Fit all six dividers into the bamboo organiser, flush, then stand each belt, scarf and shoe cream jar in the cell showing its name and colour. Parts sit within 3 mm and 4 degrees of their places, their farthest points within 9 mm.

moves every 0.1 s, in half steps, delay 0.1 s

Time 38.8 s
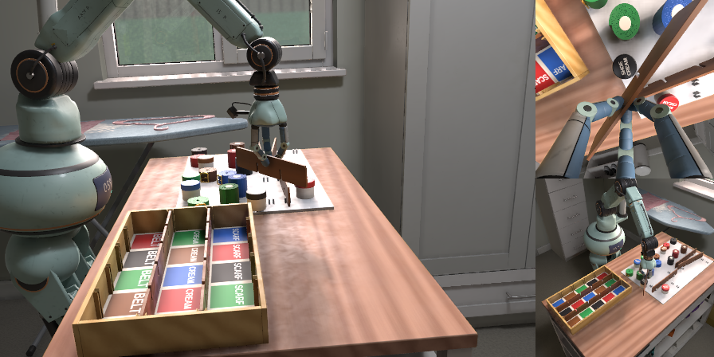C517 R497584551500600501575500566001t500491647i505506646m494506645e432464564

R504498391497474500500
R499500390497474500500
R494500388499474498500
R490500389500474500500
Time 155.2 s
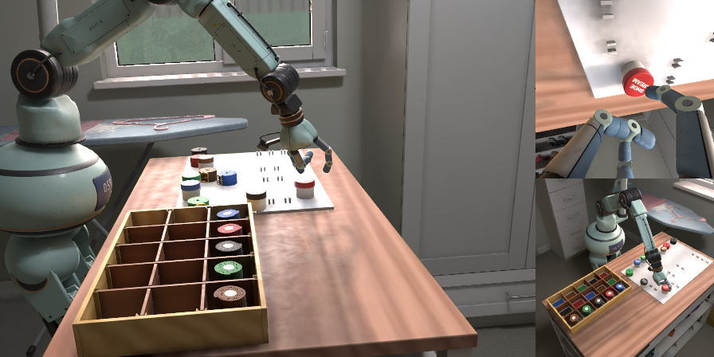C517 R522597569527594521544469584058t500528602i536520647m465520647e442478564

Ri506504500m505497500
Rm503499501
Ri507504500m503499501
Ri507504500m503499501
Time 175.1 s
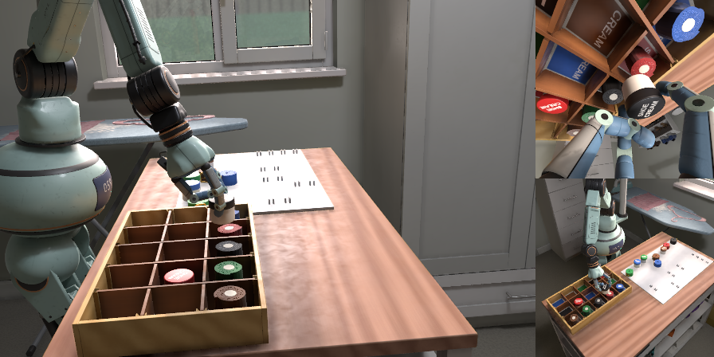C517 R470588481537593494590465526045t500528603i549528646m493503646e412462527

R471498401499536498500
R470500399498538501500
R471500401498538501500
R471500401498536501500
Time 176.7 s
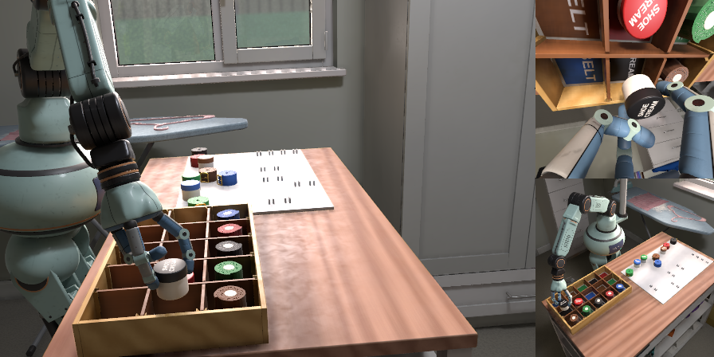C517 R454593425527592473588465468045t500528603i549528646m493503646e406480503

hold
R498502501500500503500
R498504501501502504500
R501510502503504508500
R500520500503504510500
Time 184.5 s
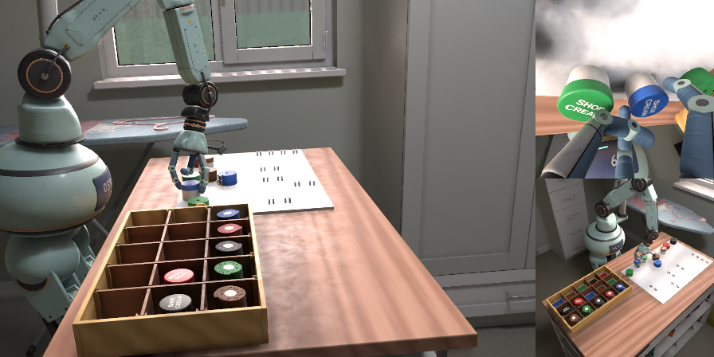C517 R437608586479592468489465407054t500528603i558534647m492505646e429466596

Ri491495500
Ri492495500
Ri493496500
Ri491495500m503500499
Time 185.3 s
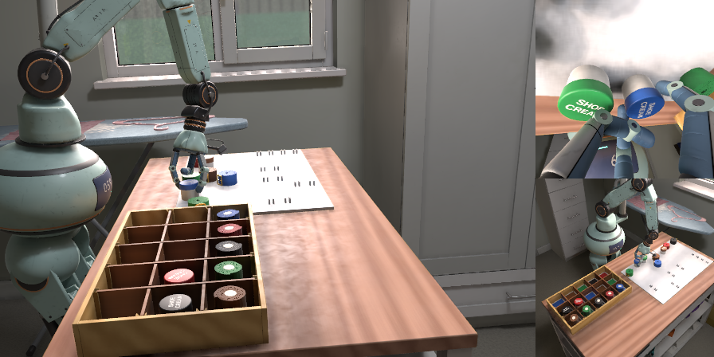C517 R437607586479592468489465407046t500528603i549528646m492502646e429466596

Rm513505494
hold
hold
R500484500
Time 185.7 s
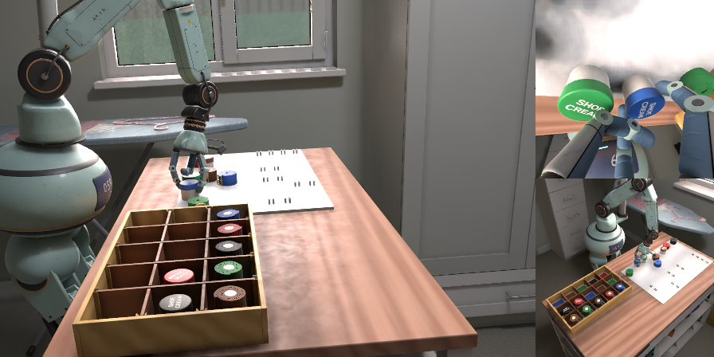C517 R437608586479592468489465407045t500528603i549528647m494502645e429466596

R500464500
R500438500
R501418494
R505428461500502500500
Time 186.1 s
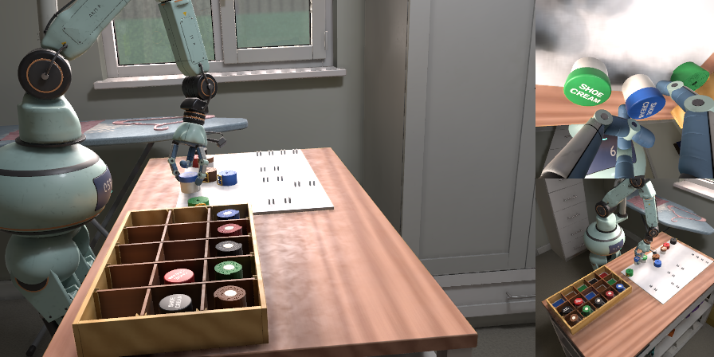C517 R437600586479592468489465407045t500528603i549528647m494502645e424460594

R511452423498506501500
R517476401498508501500
R516492397498510501500
R515498395498510501500
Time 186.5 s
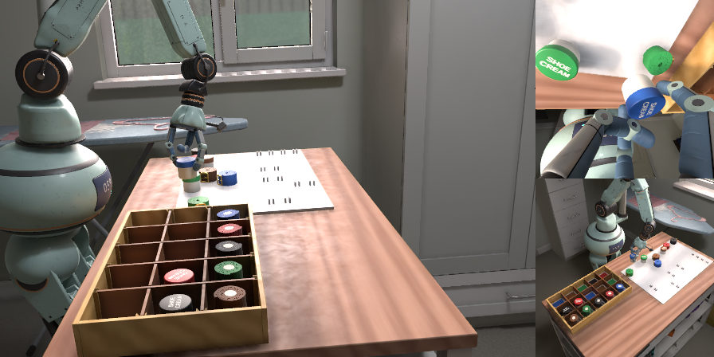C517 R439589573478592469485466407045t500528603i549529647m494503645e417452583

R516498397497508500500
R517500394499510498500
R517500394499510498500
R518500393497510500500
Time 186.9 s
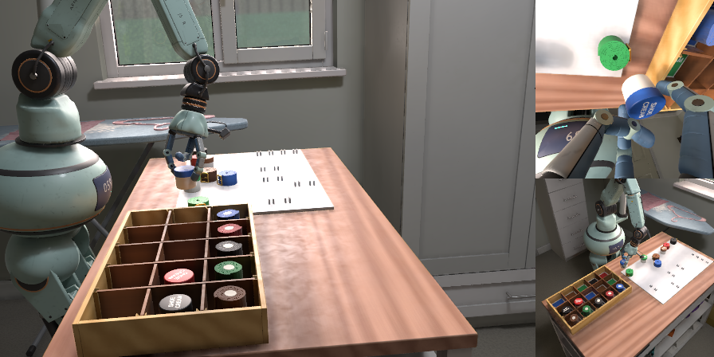C517 R442588550475592471478466409045t500528603i550529647m494503645e419452570

R518500395497508500500
R517500394497508500500
R518498393497510500500
R518500393498510501500
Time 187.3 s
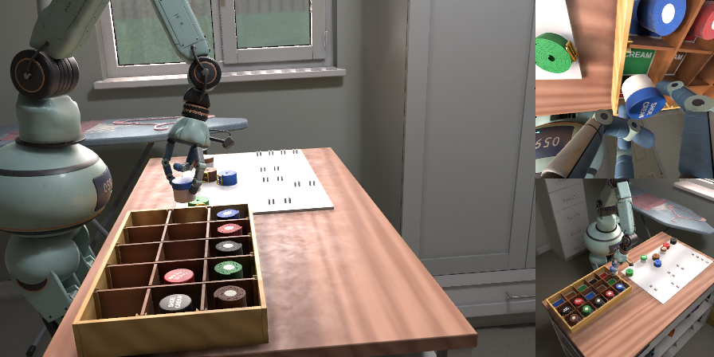C517 R446588527473592473472465411045t500528603i550529647m494503645e421455558

R517500394499510498500
R515500395499510498500
R518500395497508500500
R517504401497508500500
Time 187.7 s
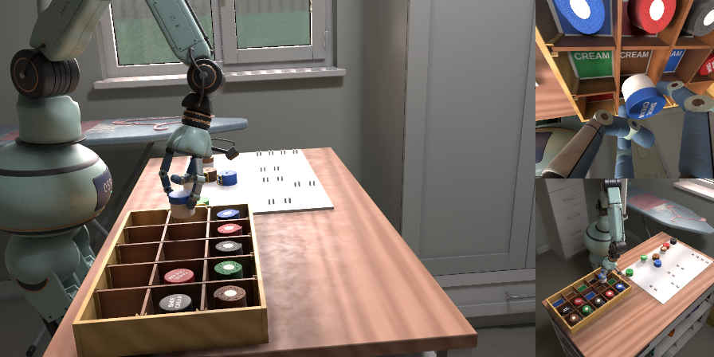C517 R449588504471592475464466413045t500528603i550529647m494503645e422460545

R514506411497508500500
R511512429
R508516448
R505516471500500500500
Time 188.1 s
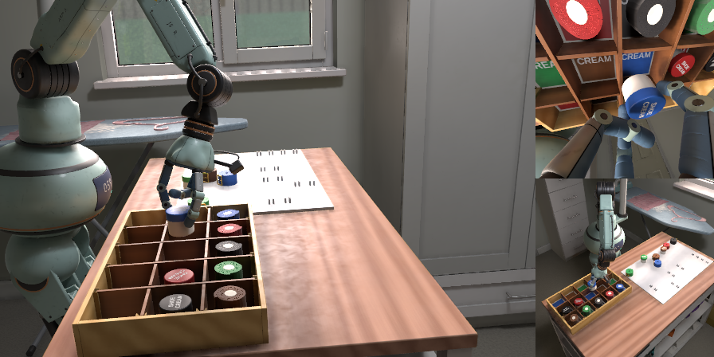C517 R452590484470592476460465415045t500528603i550529647m494503645e424467535

R502516486
R502510496
R500504500
hold
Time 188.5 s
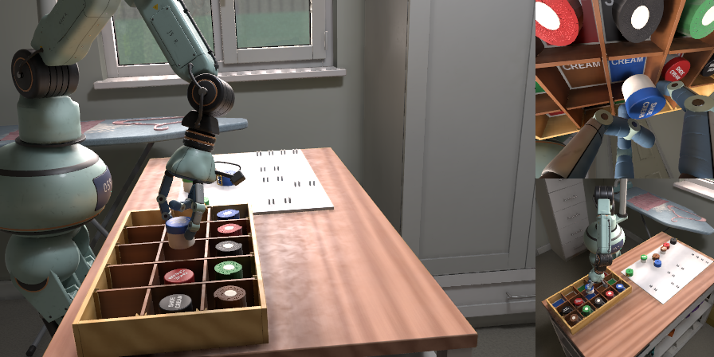C517 R453593480469592477460465415045t500528603i550529647m494503645e425471531

R500500500499500498500
hold
hold
R500508500498500501500
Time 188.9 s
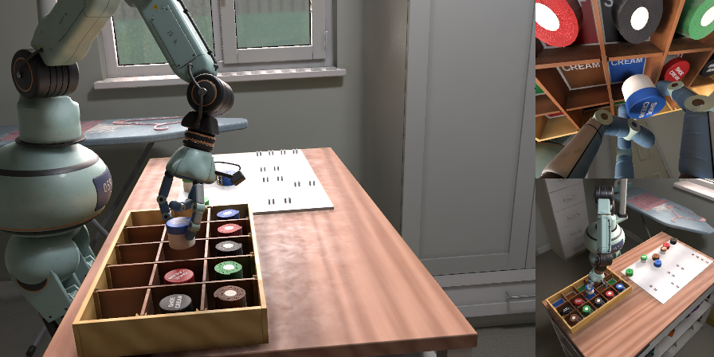C517 R453593480470592476460465415045t500528603i550529647m494503645e425471531

R500520500498498501500
R501534502
R500546500
R500552500
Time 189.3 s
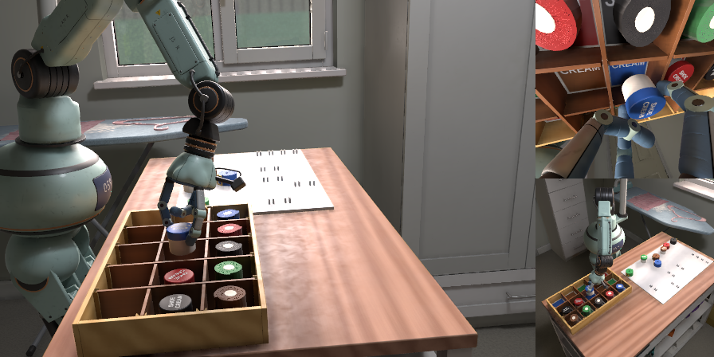C517 R453597480470592475461464415045t500528603i550529647m494503645e427473531

R500550500
R500538500
R500524500
R500510500
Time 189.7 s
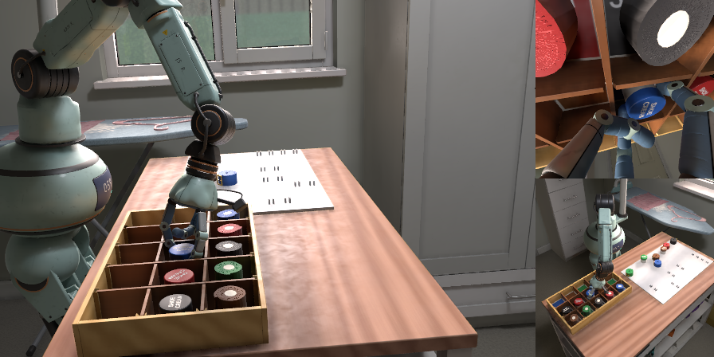C517 R453607480469592475461464415045t500528603i550529647m494503645e431480528

hold
Ri499499500m501501500
Rt500499500i498499500m501501501
Ri496498500
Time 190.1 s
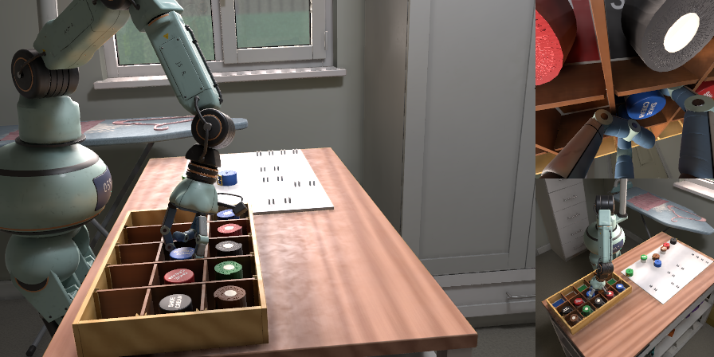C517 R453609480470592475461464415046t500529602i550529647m494503645e431481528

Ri494497500m503502501
Rt500499501i507505500m499503500
R500502500t500499500i509506499m499503498
Rt500499499i511507499m495504500
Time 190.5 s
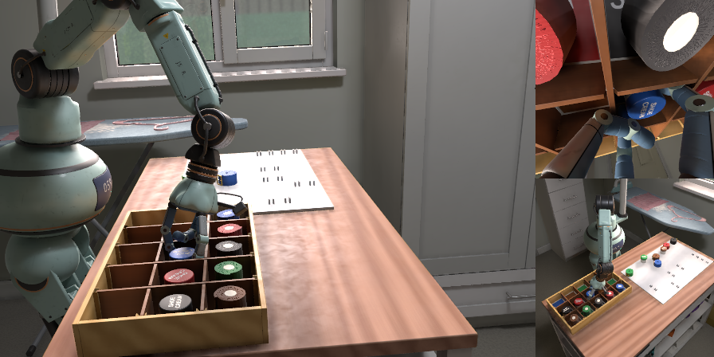C517 R453609480470592475461464415047t500528602i551529647m493504647e431481528

Ri507504499m496502499
Rt500500501i501500500m499499500
Rt500501503i499498501m501497500
Rt500502504i497496501m501495501
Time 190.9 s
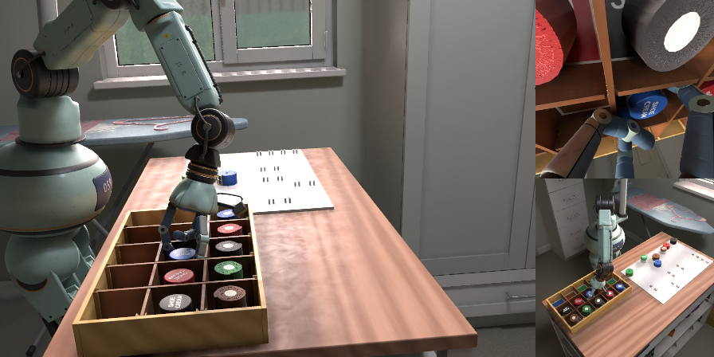C517 R453609480470592475461464415055t500527601i559535646m491506645e431481528

Rt500502502i496495502m503493501
Rt500501498i496495501m503493500
Rt500499496i499500500
Rt500498497i501502499m502497497
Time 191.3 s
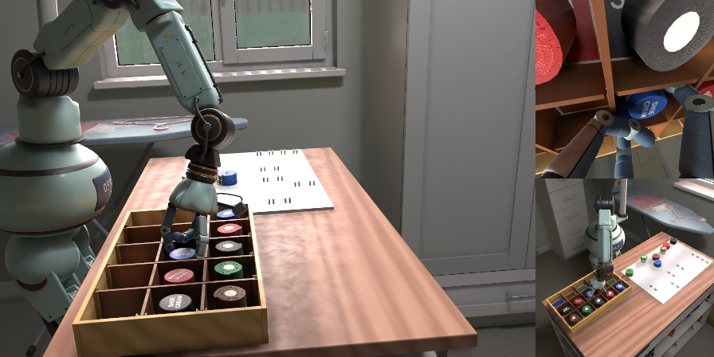C517 R453609480470592475461464415051t500530603i556530648m492502647e431481528

Rt500497498i502503499m498501498
Rt500497501m494506500
R501492502t500498504m495507500
R500476500m494508501
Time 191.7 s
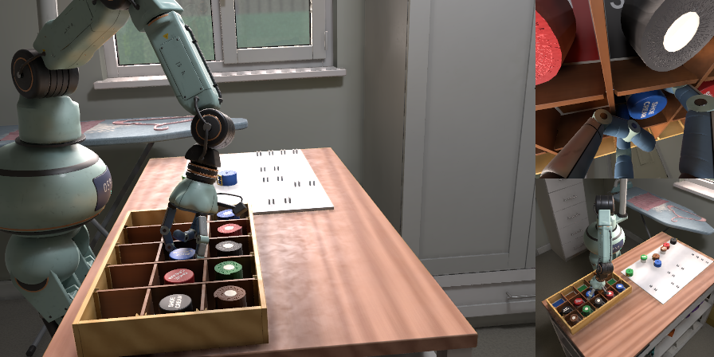C517 R453609480470592475461464415051t500527599i557532647m493502645e431481528

R503452508t500501503m499503501
R507430522t500502501i501501500m501499501
R518434549t500502500m503497501
R528460579500498500500t500501499m503497500
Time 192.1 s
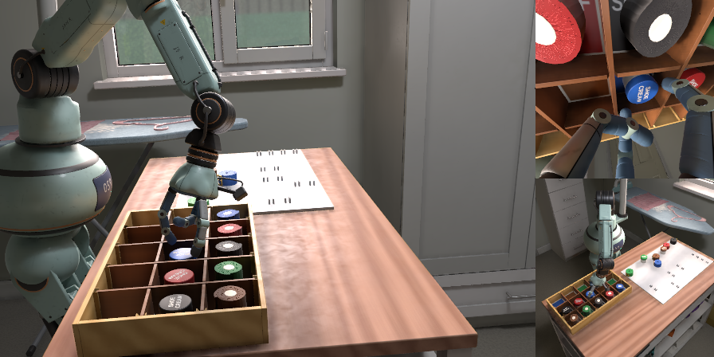C517 R454599482470592475461464415055t500527604i557532647m489508646e428474531

R536484599m502498500
R538494605
R533498606501498502500
R531500605
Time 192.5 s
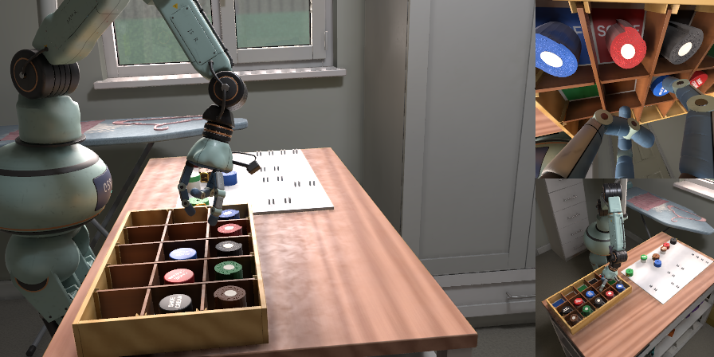C517 R461593502470592474462464415054t500528603i558533647m491505647e430469544

R527500608502498499500
R523500608502498499500
R519500609501496502500
R514500610
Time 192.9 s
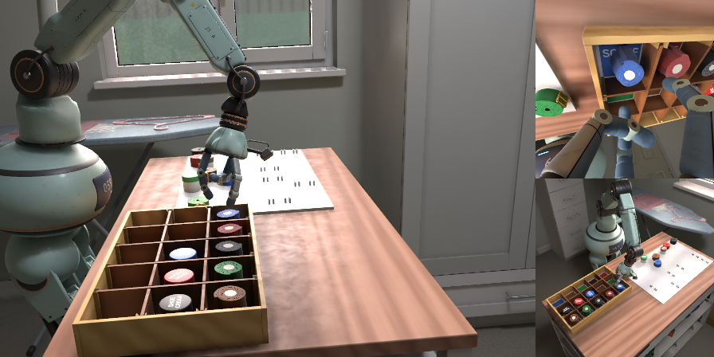C517 R467593525471592474463464414054t500528603i558533647m491505647e433467556

R511500610502498499500
R506500609502498499500
R503498612
R500498611501498502500
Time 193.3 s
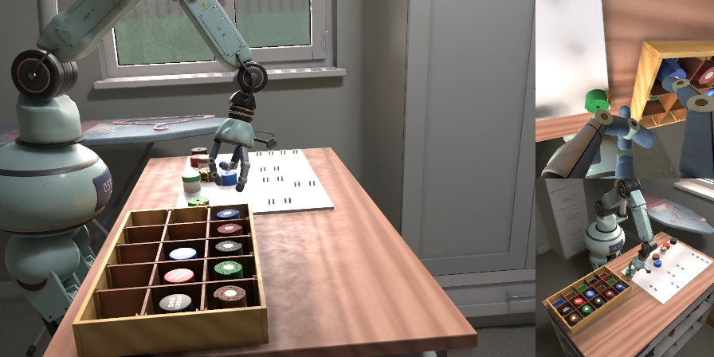C517 R469593549471592473466464413054t500528603i558533647m491505647e434467569

R497500611503496500500
R491500610
R485498608500498500500
R480500609500498500500
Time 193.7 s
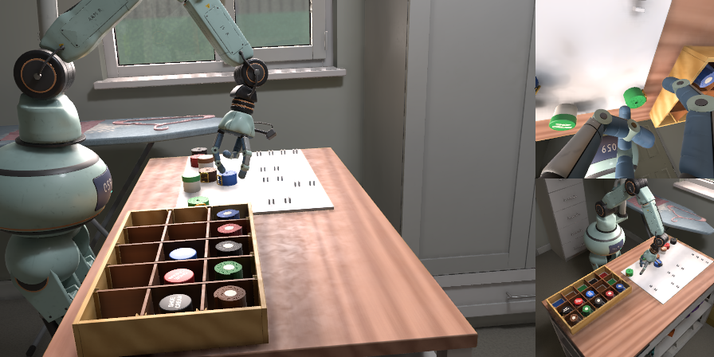C517 R469593574472592473467464413054t500528603i558533647m491505647e433467582

R477500608503498500500
R475500608503498500500
R469500604501498502500
R467500604501498502500
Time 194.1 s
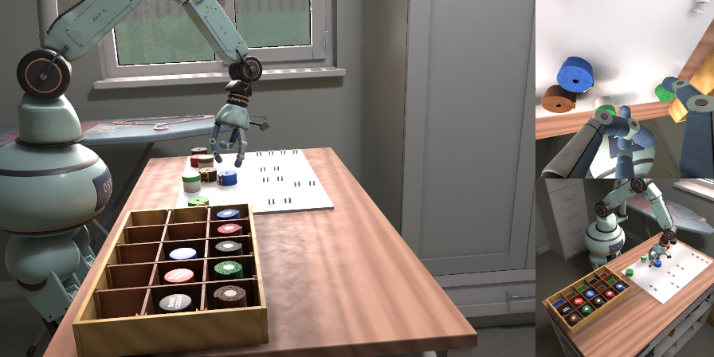C517 R464593597472592472469464412054t500528603i558533647m491505647e431467595

R464498604
R460500602502498499500
R456500600503496500500
R454500601501496502500
